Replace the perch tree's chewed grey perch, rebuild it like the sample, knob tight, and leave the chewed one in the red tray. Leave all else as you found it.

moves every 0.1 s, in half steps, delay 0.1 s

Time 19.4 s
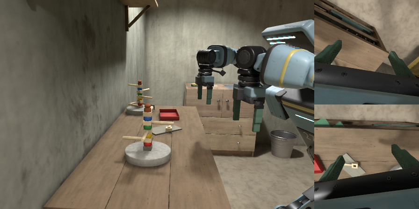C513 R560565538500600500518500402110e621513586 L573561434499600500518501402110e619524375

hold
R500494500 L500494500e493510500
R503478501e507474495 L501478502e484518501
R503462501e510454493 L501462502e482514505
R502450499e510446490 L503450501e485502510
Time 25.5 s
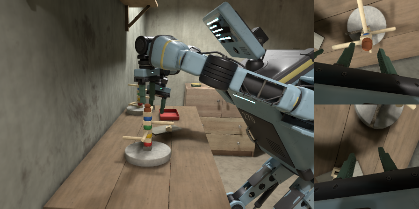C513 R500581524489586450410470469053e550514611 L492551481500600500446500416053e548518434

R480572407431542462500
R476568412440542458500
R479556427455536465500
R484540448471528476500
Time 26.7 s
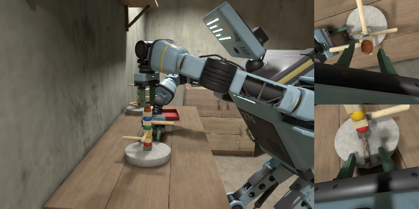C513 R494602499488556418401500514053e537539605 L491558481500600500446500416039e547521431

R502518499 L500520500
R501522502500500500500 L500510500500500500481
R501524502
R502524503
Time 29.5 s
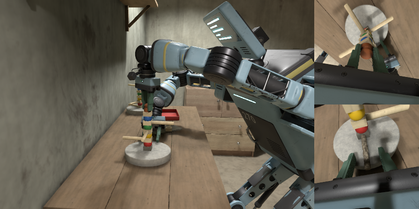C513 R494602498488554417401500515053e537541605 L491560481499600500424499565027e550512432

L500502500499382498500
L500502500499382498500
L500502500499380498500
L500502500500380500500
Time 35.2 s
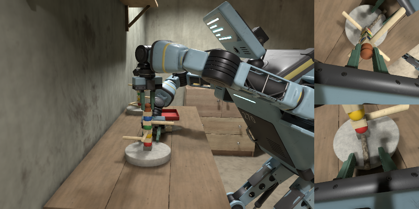C513 R494602498488554417401500515053e537541605 L491560481500600501583500556027e549514431

L501502497497392499500
L502502499497388499500
L502502499498384501500
L502502499498380501500
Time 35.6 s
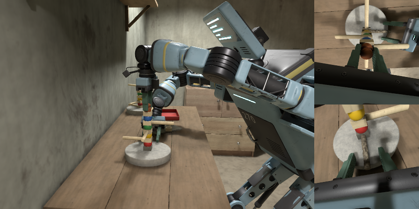C513 R494602498488554417401500515053e537541605 L491560481499600500514500599027e550512432

L502502499499380498500
L502502499499380498500
L503502501499380498500e508482512
L501502502499382498500
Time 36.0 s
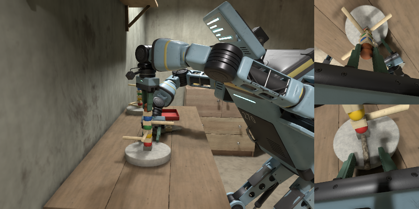C513 R494602498488554417401500515053e537541605 L491560481499600500431499572027e552509433

L501502502499382498500
L501502502499380498500
L501502502499380498500
L498502501500380500500
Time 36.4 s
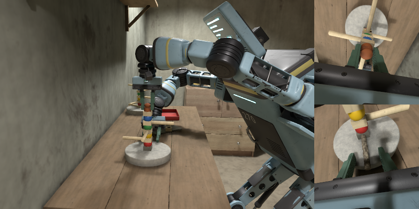C513 R494602498488554417401500515053e537541605 L492560481499600500400499491027e553506435

L498502501500400500500
L498502501499444498500
hold
hold
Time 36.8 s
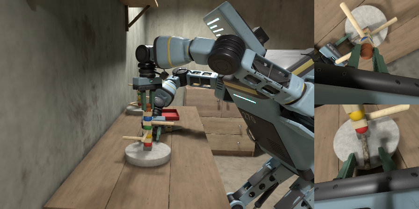C513 R494602498488554417401500515053e537541605 L492560481500600500421500439027e554505436

L498502501500502500512
hold
L497502499500500500500
hold
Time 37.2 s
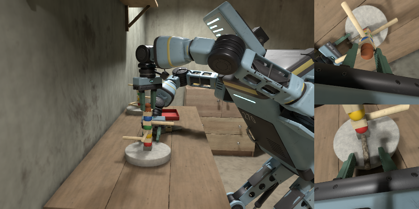C513 R494602498488554417401500515053e537541605 L492560481500600500421500438039e554505436

L497502499500502500500
L497502499500540500500
L497502499502588499500
L497502499501612497500e494512495
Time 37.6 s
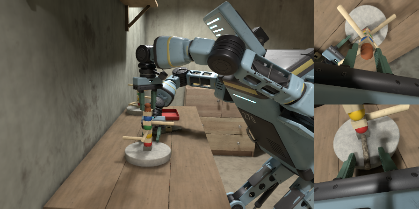C513 R494602498488554417401500515053e537541605 L492560481499600500406500466039e553506435

L497502499499618498500
L498500501500620500500
L498500501502620499500
L497502499502618499500
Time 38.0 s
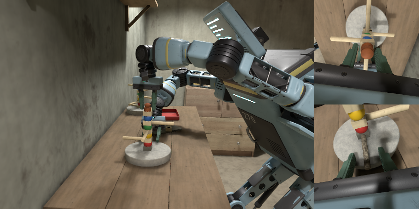C513 R494602498488554417401500515053e537541605 L492560481500600500415500552039e552509434

L497502499500618500500
L497502499500620500500
L498502501500620500500
L497502499500618500500e495508496
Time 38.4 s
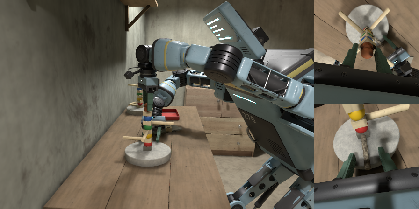C513 R494602498488554417401500515053e537541605 L492560481500600500487500599039e550512432

L496502501502618499500
L498502501501618497500
L498502501499620498500
L498500501500620500500
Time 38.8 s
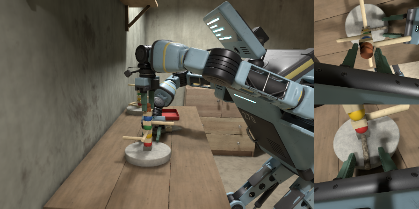C513 R494602498488554417401500515053e537541605 L492560481500600500569500572039e549515431

L497502499502618499500
L497502499502618499500
L497502499500620500500e497504499
L498502501500620500500
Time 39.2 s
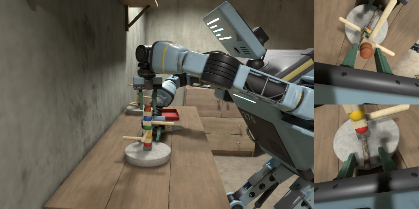C513 R494602498488554417401500515053e537541605 L492560481500600500600500492039e548517431

L497502499500618500500
L497502499501618497500
L497502499501620497500
L498502501500620500500
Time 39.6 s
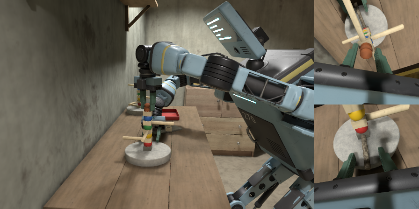C513 R494602498488554417401500515053e537541605 L492560481500600500565500424039e548519430

L497502499500618500500
L497500499502618499500
L498502501499616498480
L498502501500580500500
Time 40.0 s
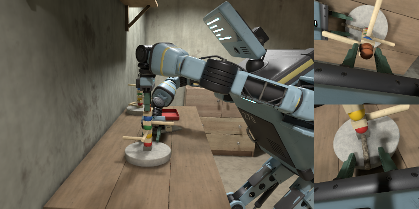C513 R494602498488554417401500515053e537541605 L492560481500600500471500404035e547521430

L497502499500532500500
hold
L497502502500496500500
L497502502500460500500e504490502
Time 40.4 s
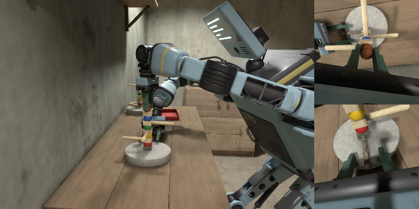C513 R494602498488554417401500515053e537541605 L492560481499600500459499409028e547522430

L497502502500416500500
L497502502500390500500
L497502499500384500500
L497502499500382500500
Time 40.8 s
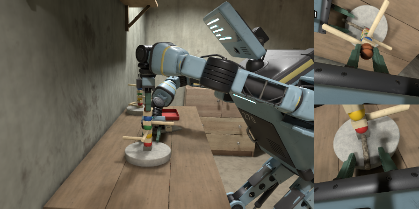C513 R494602498488554417401500515053e537541605 L492560481500600500531500405028e548520431

L497502499500380500500
L497502499498378501500
L497502499498380501500
L499502498498380501500e506484501
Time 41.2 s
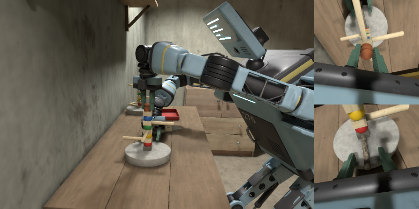C513 R494602498488554417401500515053e537541605 L492560481500600500594500465028e548518431

L499502498498380501500
L499502498498380501500
L501502497498380501500
L501502497498380501500
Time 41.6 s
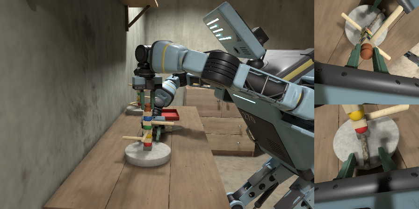C513 R494602498488554417401500515053e537541605 L491559481500600500586500552028e549516431

L501502497497380499500
L502502499497380499500e506482508
L502502499497380499500
L502502499497382499500
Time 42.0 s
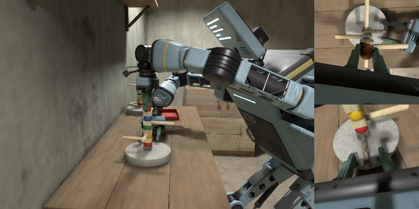C513 R494602498488554417401500515053e537541605 L491559481500600501512499599028e550513432

L502502499497382499500
L503502501497380499500
L501502502497380499500
L501502502499380498500
